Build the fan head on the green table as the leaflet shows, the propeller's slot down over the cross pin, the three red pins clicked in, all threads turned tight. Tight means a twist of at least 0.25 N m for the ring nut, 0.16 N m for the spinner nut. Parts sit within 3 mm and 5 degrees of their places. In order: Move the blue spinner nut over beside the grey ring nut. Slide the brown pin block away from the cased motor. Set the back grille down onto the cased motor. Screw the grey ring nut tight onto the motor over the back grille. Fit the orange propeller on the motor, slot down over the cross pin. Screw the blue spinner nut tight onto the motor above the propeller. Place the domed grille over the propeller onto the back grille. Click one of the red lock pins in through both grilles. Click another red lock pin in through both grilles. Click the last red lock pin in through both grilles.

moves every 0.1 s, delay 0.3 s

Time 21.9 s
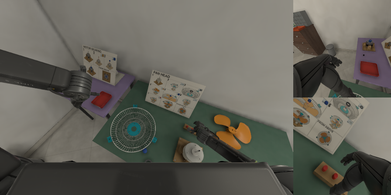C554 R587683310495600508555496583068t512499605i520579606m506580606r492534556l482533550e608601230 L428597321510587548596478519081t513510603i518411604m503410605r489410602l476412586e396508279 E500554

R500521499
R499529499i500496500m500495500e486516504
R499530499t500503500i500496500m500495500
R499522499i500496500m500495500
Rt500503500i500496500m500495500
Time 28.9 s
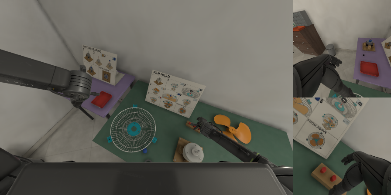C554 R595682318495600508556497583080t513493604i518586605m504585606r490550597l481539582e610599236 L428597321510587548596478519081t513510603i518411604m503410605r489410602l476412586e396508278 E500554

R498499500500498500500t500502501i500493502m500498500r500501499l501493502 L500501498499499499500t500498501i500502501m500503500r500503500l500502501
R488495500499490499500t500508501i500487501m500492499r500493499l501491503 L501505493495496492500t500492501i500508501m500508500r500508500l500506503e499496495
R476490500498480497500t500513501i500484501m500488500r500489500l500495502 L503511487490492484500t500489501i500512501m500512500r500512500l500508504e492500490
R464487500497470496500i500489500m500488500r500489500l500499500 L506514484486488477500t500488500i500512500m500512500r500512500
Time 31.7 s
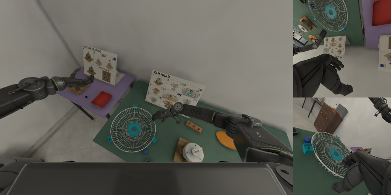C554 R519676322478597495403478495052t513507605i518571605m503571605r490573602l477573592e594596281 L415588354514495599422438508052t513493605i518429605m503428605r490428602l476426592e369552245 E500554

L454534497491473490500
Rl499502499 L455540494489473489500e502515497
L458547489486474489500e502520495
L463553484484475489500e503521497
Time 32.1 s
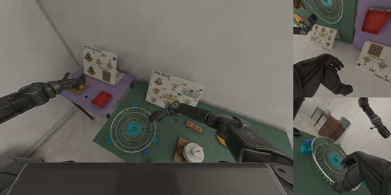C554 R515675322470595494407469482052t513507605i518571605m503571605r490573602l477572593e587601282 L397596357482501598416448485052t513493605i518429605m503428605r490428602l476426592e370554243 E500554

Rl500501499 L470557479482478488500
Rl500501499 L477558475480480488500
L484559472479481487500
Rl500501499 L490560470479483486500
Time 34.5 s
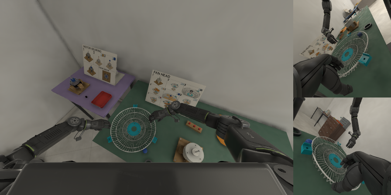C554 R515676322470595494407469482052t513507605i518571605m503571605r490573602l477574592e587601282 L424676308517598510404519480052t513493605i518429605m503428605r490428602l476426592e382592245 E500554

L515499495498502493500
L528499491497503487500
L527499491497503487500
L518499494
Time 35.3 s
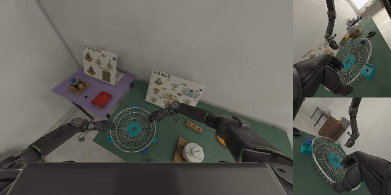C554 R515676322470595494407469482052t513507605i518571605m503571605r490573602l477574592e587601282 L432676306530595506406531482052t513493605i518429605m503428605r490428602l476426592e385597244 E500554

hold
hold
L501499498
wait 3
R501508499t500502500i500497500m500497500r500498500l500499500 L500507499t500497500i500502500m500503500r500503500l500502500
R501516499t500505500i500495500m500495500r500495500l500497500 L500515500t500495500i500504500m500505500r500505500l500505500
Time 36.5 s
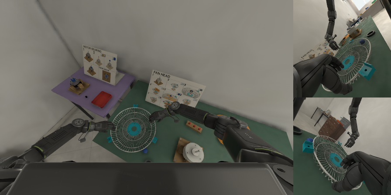C554 R515679322470595494407469482046t513509605i518568605m503568605r490570602l477572592e585602282 L433679306531595506407531482046t513490605i518431605m503431605r490431602l477430592e386598245 E500554

R501517499500500500500t500504500i500495500m500495500r500495500l500495500e483506501 L501517500t500496500i500505500m500505500r500505500l500504500
Rt500504500i500494500m500495500r500494500e490504501 Lt500496500i500506500m500505500r500505500l500504500
Rt500504500i500494500m500495500r500494500l500496500 Lt500496500i500506500m500505500r500505500l500504500
Rt500505500i500494500m500495500r500494500l500495500 Lt500496500i500506500m500505500r500505500l500504500
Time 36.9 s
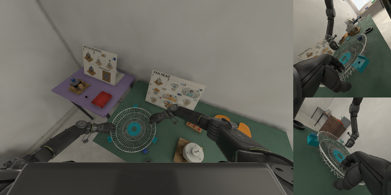C554 R515687322469595494407469482036t513514605i518562605m503562605r490564602l477568592e579606282 L433687306531595506407532482035t513485605i518437606m503437605r490437602l477435592e392604246 E500554

R501500499t500505500i500494500m500495500r500494500 Lt500495500i500506500m500505500r500505500l500505500
Rt499505500i500494500m500495500r500494500l500496500 Lt500495500i500506500m500505500r500505500l500505500
Rt499505500i500494500m500495500r500494500l500495500 Lt499495500i500506500m500505500r500505500l500505500
Rt500505500i500494500m500495500r500494500l500495500 Lt499495500i500506500m500505500r500505500l500506500
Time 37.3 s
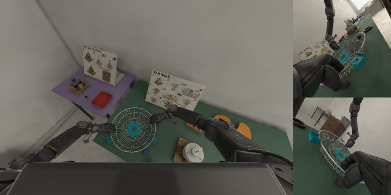C554 R515688322469595494407469482024t513519605i518555606m503556605r490557603l477562592e577607282 L433689306531595506407531482024t513481605i518444606m504443605r490443602l477440592e393605247 E500554

Rt500505500i500494500m500495500r500494500l500495500 Lt500495500i500506500m500505500r500505500l500506500
Rt500505500i500499500m500495500r500494500l500495500 Lt500495500i500501500m500506500r500505500l500506500
Rt500506500m500495500r500494499l500495500 Lt500495500i500500499m500500499r500500499l500506500
R501500499t500506500i500500499m500500499r500499499l500495500 Lt500495500i500500499l500506500
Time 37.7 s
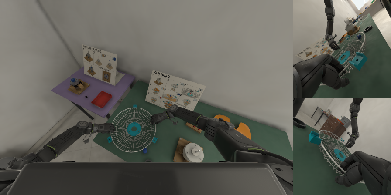C554 R515689322469595494407469482013t513525605i518549606m503550605r490550603l477556592e576607282 L433689306531595506407531482013t512475605i518450606m504449606r490449602l476446592e393605247 E500554

Rt500506500l500495500 Lt500494500r500499499l501501500
Rt500506499m500501499l500495500 Lt500494500
Rt500503499i500498499m500499499r500499499l500499500 Li500501500r500499500l501502499
Rt501509496i499493498m500496499r500498499l500498499 Lt501491496i500506498m500502499r500501500
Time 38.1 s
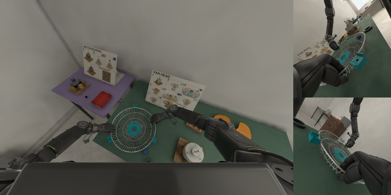C554 R514688322469595494407469482005t513531605i518549606m503548606r489547603l477550592e576607282 L433688306531595506407531482007t513469605i518450606m503449605r489449602l476451593e393605247 E500554

Rt503521489i499486494m500492497r500497499l500497499 Lt503480490i499513495m500506498r500502499l500503499
R501498499t505532480i499480490m501489495r501495498 L500498499t505471480i499520491m500509496r501504499l500504499
R502489500t505531480i499480490r501494498l501497499 L499488499t505470480i498520490m500510496r501504499
R502477500l501496499 L500477499i499521490l501504499e484484496
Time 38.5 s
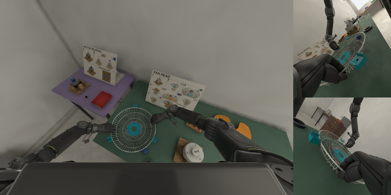C554 R514689322469595494407469482000t513536603i517548605m503548605r489547602l477549592e576607282 L433689306531595506407531482000t513462604i518451605m503449605r489449602l477451592e393605247 E500554

R503467500 L501467499r500504499l502504499
R504461499m500490495 L502461499i498520490
R508456499 L506455499
R513452499e535474501 L510451499
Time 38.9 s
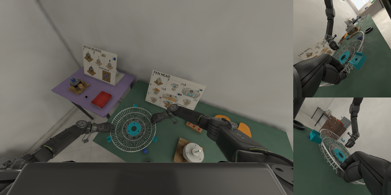C554 R514685321470595494407469482000t513538603i517547605m504547605r490546602l477548592e579606282 L433685306530595506407531483000t513461603i519452605m503451604r490450602l477452592e392604246 E500554

R517449500e536470500 L515448499
R520447499e535469498 L518447499
R521446499e534469496 L519446498
R522446499e532470494 L520446498
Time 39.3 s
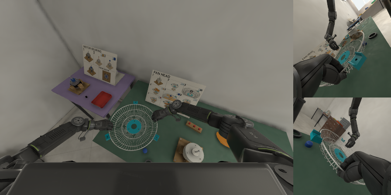C554 R517671322470595494407469482000t513538603i517547605m503547605r490546602l477548592e589600282 L435671306530595506406531483000t513461603i517452605m502451605r490451602l477452592e384595244 E500554

R522446500e529470494 L520446498
R522446500e527470492 L519446498
R521449499e524472492 L518448499t504472481m501509495r500505498
R519454499 L516454499
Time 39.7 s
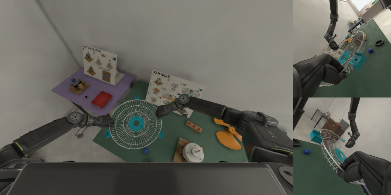C554 R522655321470595494407469482000t513538603i517547605m503547605r490546602l477548592e600590281 L441654306530595506406530483000t513461603i517452605m502451605r490451602l477452592e378585244 E500554

R513467499 L511467499
R508481499t504529481i499480490r501494497 L506481499
R504491500
hold
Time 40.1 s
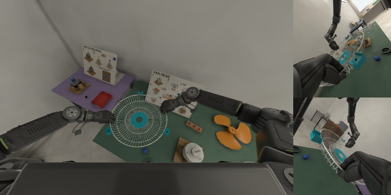C554 R528639321469595494407469482000t513538603i517547605m503547605r490546602l477548592e608581279 L447639306530595506406531483000t513461602i517452605m502451604r489451602l477452592e374576246 E500554

hold
hold
hold
B498495500
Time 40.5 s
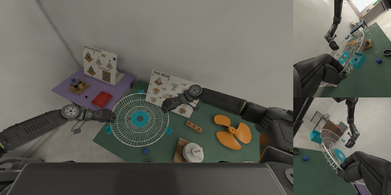C554 R529636321469595493407469482000t513538603i518547605m503547605r490546602l477548592e609579278 L448636306531595505407531483000t513461602i517452605m502451604r489451602l477452592e373574246 E500554

B493487500
B488477501
B484469501
Lt504472483l501504499 B481461501
B478454501
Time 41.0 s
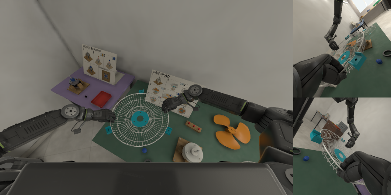C554 R530636321470595493407469482000t513538603i518547605m503547605r490546602l477548592e611579277 L449637305531595505407532483000t513461603i517452605m502451604r489451602l477452592e375574245 E500554

B475448501
R502499500 B472444502
B471442502
B470441501
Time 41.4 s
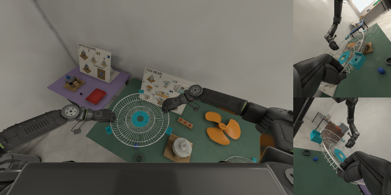C554 R530636321469595493407469482000t513538603i518547605m503547605r490546602l477548592e610579278 L449636306531595505407531483000t512461603i517452605m502451604r489451602l476452592e374574246 E500554

Rt503529482r500495498l502497499 B471441501
L499499499 B472443502
B473446502
B476451501
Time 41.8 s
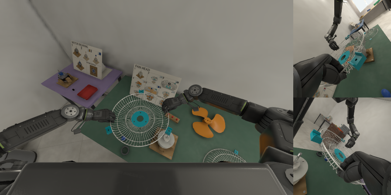C554 R529636321469595493407469482000t513538603i518547605m503547605r490546602l477548592e609579278 L448636306531595505407531483000t512461603i517452605m502452604r489451602l476452592e373574246 E500554

B479458501
B482465501
Rm501489494r501494497l500498499 B486473501
B491482500
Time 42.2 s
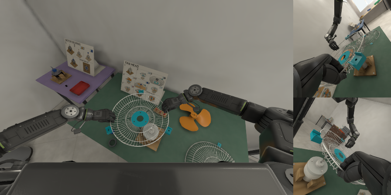C554 R529636322469595493407468482000t513538603i518547605m503547605r489546602l478548592e608579278 L448636306530595505406531483000t512461603i517452605m502452604r489451602l476452592e372574246 E500554

B496491500
hold
hold
hold
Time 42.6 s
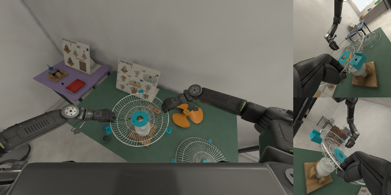C554 R529636322469595494407468482000t513538603i518547605m505546605r489546602l478548592e608579279 L448636306530595506406531483000t512461603i517452605m502451604r489451602l476452592e372574247 E500554

hold
hold
Lt504473483r501505498l501505498
hold
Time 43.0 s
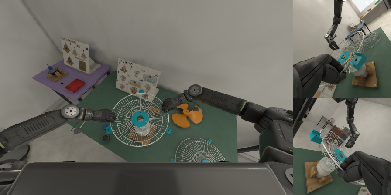C554 R529636321469595493407469482000t513538603i518547605m505546605r489546602l478548591e610579278 L448636306531595505407531483000t512461603i517452605m502452604r489451602l476452592e374574245 E500554

Rl499498500
hold
hold
hold
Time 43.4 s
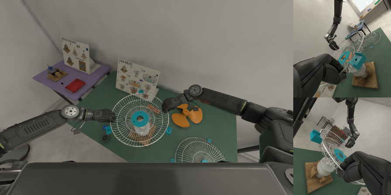C554 R529636321469595493407469482000t513538603i518547605m505546605r489546602l478548591e609579278 L448636306531595505407531483000t512461603i517452605m502452604r489451602l476453592e373574246 E500554

R504499485501508500500l500497499 L501499507501508500500
R506499471502515500500 L501499516502515500500
R508498460502521500500 L502498523503521500500
R507497455503524500500 L504498525503523500500
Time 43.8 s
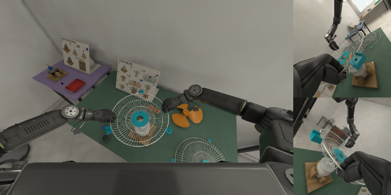C554 R529636321469595494407469482000t513538603i518547605m505546605r489546602l477548592e609579278 L448636306531595505406531483000t512461603i517452605m502452604r489451602l476453592e373574246 E500554

R505497453503525500500 L506498526503524500500
R502499454503525500500 L508500526503523500500
R500509463502520501500 L507510521502519500500e523517537
R498520473501514502500 L505522514501513500500e519512528
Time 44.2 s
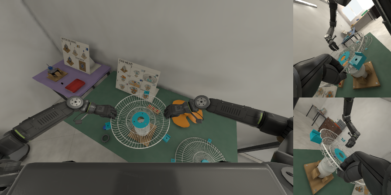C554 R531636310470595503405470502000t513537603i518546605m505546604r489545602l477547592e617575267 L449636313532595501405532506000t512462603i517453605m502452604r489452601l476453592e378583252 E500554

R498530484 L503531508e515511518
R499535491 L501536503
R500537496 L500537500501500501500
R500535497 L500535499
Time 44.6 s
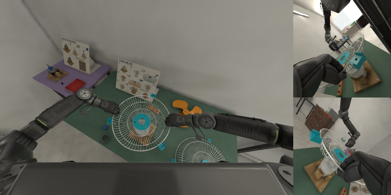C554 R531641300471595511407470521000t513537603i518546605m505546604r489545602l477547592e622571258 L451641319532595496409532526000t512462603i517453605m502452604r489452601l476453592e386591264 E500554

R501525498501501500500e493514503 L500525498
hold
R501505499i498482491m499489494 L500505499
hold
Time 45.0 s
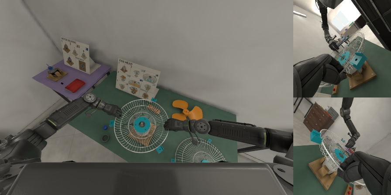C554 R531652298471595511408469522000t513537603i518546605m505546604r489545602l477547592e620577258 L451652320531595495409531527000t512462603i517453605m502452604r489452601l476453592e390595266 E500554

hold
hold
R500504500i497483492m499489493l500498500 L499504499
R500509500499500501500 L499508499
R500512500 L499511499
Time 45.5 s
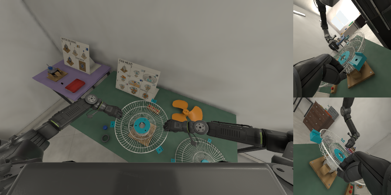C554 R531654298471595512408469522000t514537603i520546605m506546604r489545601l477547592e619579259 L451655320531595496409531527000t512462603i517453605m502452604r489452601l476453592e391596266 E500554

R501512499t503530482i499482491m497487492l500497499 L499512500
R501512499 L500512499t503473483i499518491m502508496l502504499
R501511499m498488493l501497499 L499511499
R501508499t505530481m501493496 L499508499
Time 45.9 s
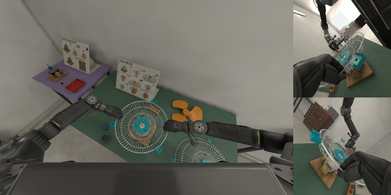C554 R531657299470595511408468522000t513537603i517546605m508546604r489545601l477547592e618581258 L451657320531595496409531527000t512462603i517453605m502452604r489452601l476453592e392597266 E500554

Rm502494497 Li497517492m500507497
R501502499
R501502499500501499500m501492496l500498499
hold
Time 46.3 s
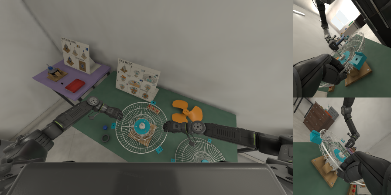C554 R531660299470595511408468522000t513536603i517546605m503545604r489545601l477547592e617584257 L451661320531595496409531527000t513462603i519453605m505452604r490452601l477454592e394599266 E500554

hold
hold
hold
R501501499500501500500
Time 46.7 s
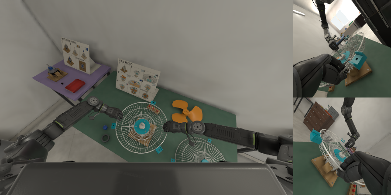C554 R531661299470595511408468522000t513537603i517546605m503546604r489545601l477547592e617585258 L451661320531595496409531527000t514462603i522453605m504452604r490452601l478454592e394599267 E500554

R501501498 L500501500t502473484i495518491r500505498l501504499
hold
hold
hold
hold
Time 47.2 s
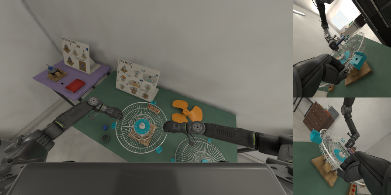C554 R531661299470595512408468522000t513537603i517546605m503546604r489545601l477547592e617584258 L451661320531595496409531527000t513462603i519453605m504452604r489452601l477453592e394599267 E500554

Rt502516493i500490496m501496498r501497499l500499500 Lt502486493i501510496m500504498r501503499l502502499
R501502500499501500500t499500500i500499500m500499500r500499500l499500500 Lt501500500i501500500m500501500r501500500l501500500
Rt500499500i500501500m500501500r500501500l500501500 Lt500501500i500499500m500499500r500499500l500499500
R501502499499500500500t500499500i499501500m500502500r500502500l500502500 L499501499501499500500t500501500i499498500m500498500r500498500l500498500
R501502499499500500500t500498500i500502500m500502500r500503500l500502500 Lt500501500i499498500m500498500r499498500l500498500
R500501499498500500500t500498500i500502500m500502500r500503500l500502500 Lt500502500i499498500m500497500r500497500l500498500
R500500499t500489500i500508499m500509500r500508500l499508500 L500500499501500500500t500512501i500491500m500490501r500491500l500489500
